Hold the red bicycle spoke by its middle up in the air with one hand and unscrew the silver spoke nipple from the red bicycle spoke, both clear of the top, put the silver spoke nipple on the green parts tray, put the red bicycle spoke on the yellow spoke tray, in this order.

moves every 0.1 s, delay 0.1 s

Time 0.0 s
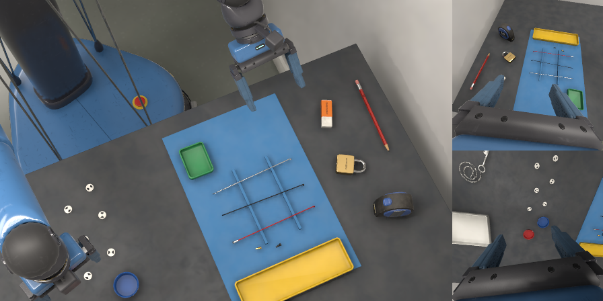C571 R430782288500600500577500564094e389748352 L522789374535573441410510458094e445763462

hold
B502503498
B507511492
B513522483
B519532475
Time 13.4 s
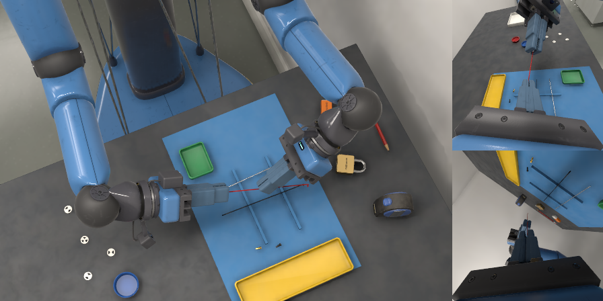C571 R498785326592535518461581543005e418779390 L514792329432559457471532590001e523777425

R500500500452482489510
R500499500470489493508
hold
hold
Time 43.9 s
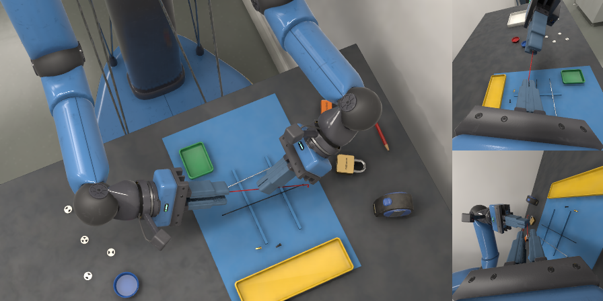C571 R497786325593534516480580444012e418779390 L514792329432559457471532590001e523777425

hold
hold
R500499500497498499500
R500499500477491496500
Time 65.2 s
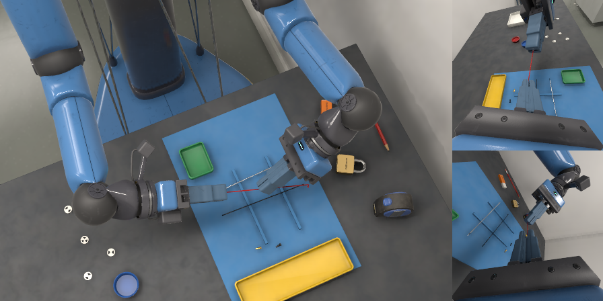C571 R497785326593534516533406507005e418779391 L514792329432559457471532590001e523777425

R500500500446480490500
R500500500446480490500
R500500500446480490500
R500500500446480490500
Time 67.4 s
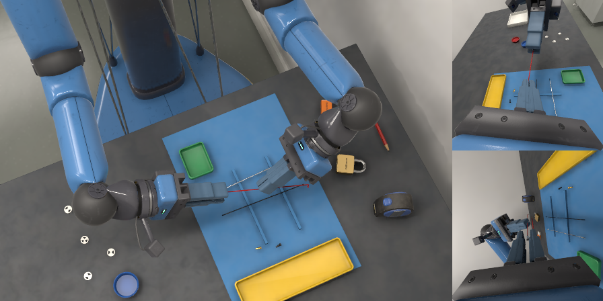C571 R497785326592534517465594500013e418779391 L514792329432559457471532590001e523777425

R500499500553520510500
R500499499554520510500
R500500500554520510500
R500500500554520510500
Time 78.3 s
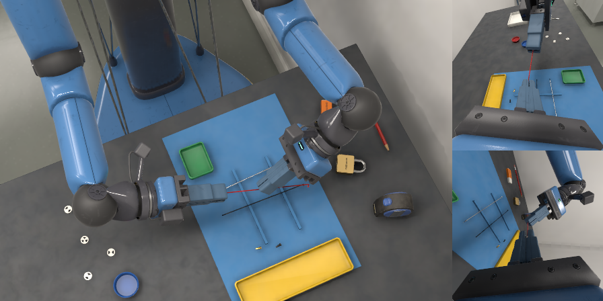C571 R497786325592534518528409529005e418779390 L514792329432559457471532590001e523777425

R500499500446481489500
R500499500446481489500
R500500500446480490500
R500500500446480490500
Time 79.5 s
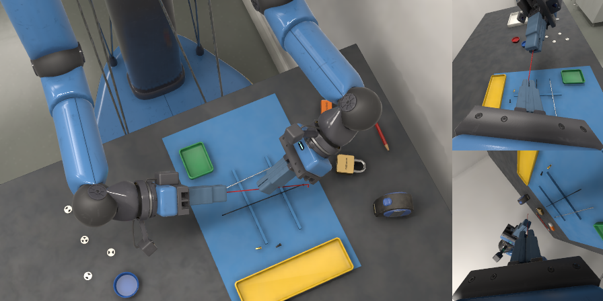C571 R497785325592534517463592515005e418779390 L514792329432559457471532590001e523777425

R500500500469489493508
R500500500489496498500
hold
hold
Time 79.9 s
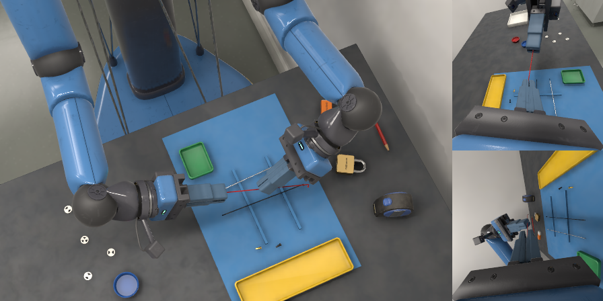C571 R497785325592534517468594485013e418779390 L514792329432559457471532590001e523777425

hold
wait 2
R500500501523509504500
R500500501546517509500
R500499500554519510500
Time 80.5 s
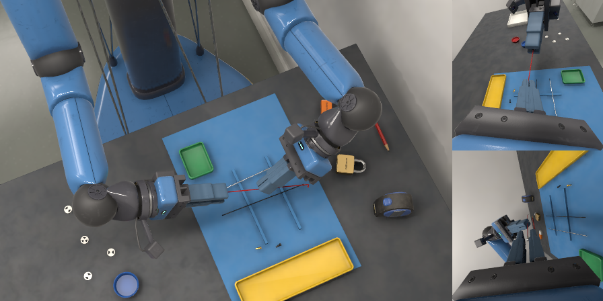C571 R497786325593534517464593511013e418779390 L514792329432559457471532590001e523777425

R500499500554520510500
R500500500554520511500
R500500500554520511500
R500500500554520510500
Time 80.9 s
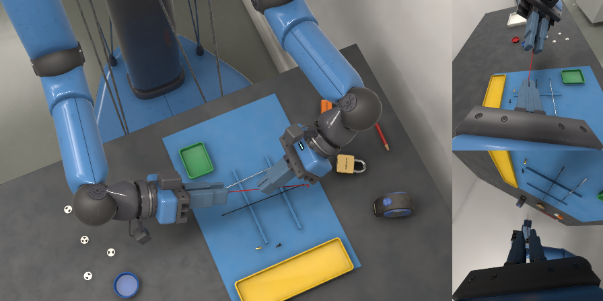C571 R497785325592534517468545583013e418779390 L514792329432559457471532590001e523777425

R500500500554520510500
R500500500554519511500
R500499500554519511500
R500499500554520510500
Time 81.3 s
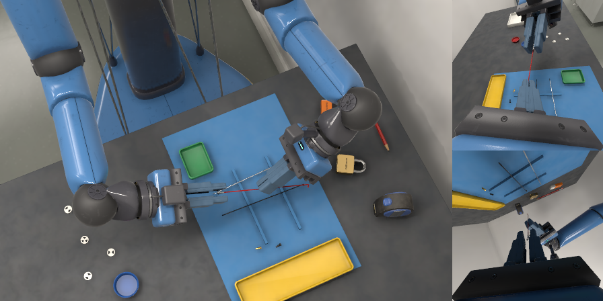C571 R497785325592534517496464593013e418779390 L514792329432559457471532590001e523777425

R500500501554520510500
R499500501554520510500
R499500500554520511500
R500500500554520511500
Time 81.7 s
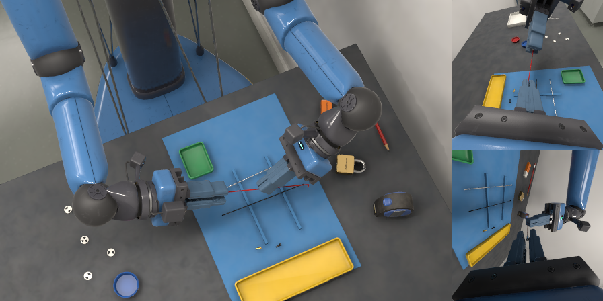C571 R497785325593534517527410533013e418779390 L514792329432559457471532590001e523777425

R501499500554520510500
R500499500554520510500
R500500500555520510500
R500500500554520510500
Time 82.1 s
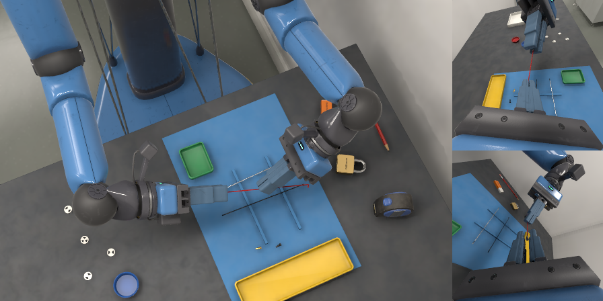C571 R497785325593534517538423448013e418779390 L514792329432559457471532590001e523777425

R500500500554520510500
R500499500554520510500
R500499501554520510500
R500500501554519510500
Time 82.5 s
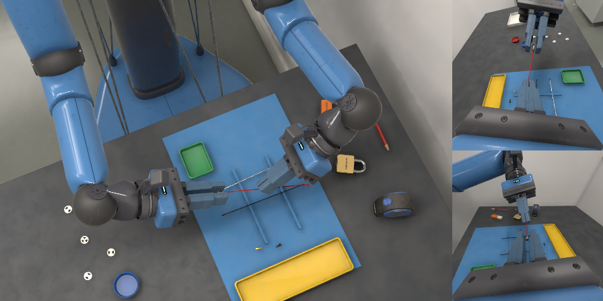C571 R497785325593534517520494402013e418779391 L514792329432559457471532590001e523777425

R500500500554519510500
R499500499554520511500
R499500500551519510487
R500500501532512506500
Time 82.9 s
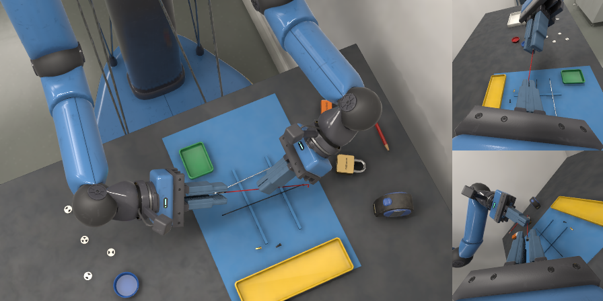C571 R497786325593534517488569429013e418779390 L514792329432559457471532590001e523777425

hold
R500499500
hold
hold
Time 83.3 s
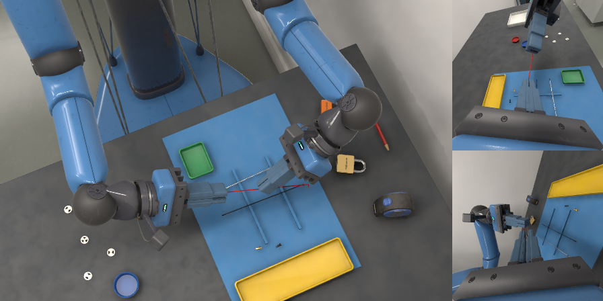C571 R497785325593534517481581444005e418779390 L514792329432559457471532590001e523777425

R500500500496498499500
R500500500477491495500
R500500500457484492500
R500499500448482490500
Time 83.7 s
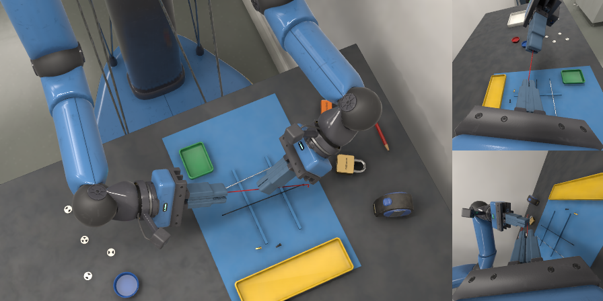C571 R497786325593534517490565425005e418779390 L514792329432559457471532590001e523777425

R500499500446481489500
R500500500446480489500
R500500500446480490500
R500500500446480490500
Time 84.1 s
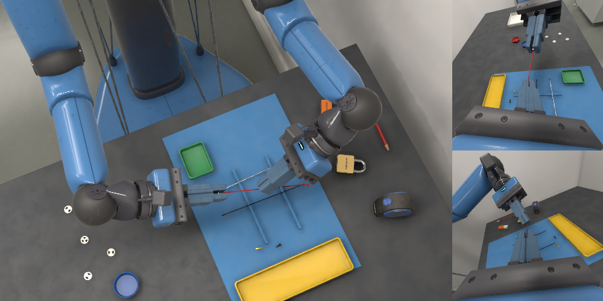C571 R497785325593533517522488403005e418779390 L514792329432559457471532590001e523777425

R500500500446480490500
R500500500446480490500
R500500500446481490500
R500500500446481489500
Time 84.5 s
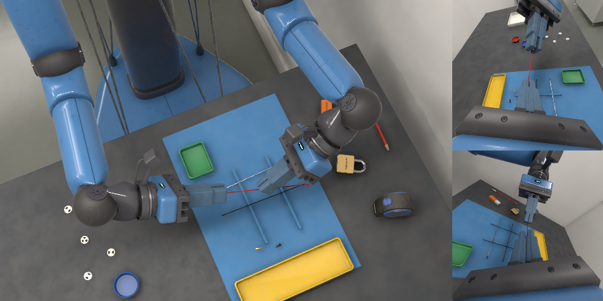C571 R497785325593534517538420454005e418779390 L514792329432559457471532590001e523777425

R500500500446480489500
R500500500445480490500
R500500500445481490500
R500500500446481490500
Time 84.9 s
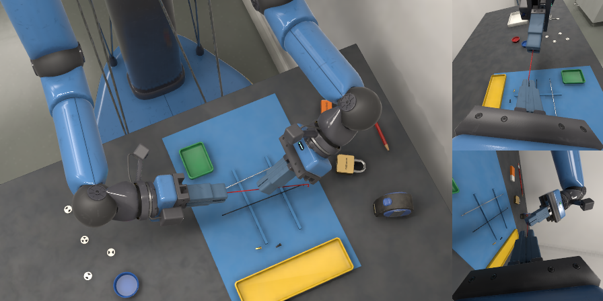C571 R497785325593534517525412540005e418779390 L514792329432559457471532590001e523777425

R500500500446480490500
R500499500446480490500
R500499500446481490500
R500500500446481489500
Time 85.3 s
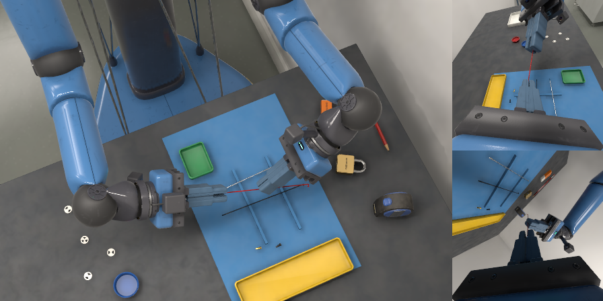C571 R497785325593534517493470595005e418779390 L514792329432559457471532590001e523777425

R500500500446480489500
R500500500445480490500
R500500500445481490500
R500500500446481489500
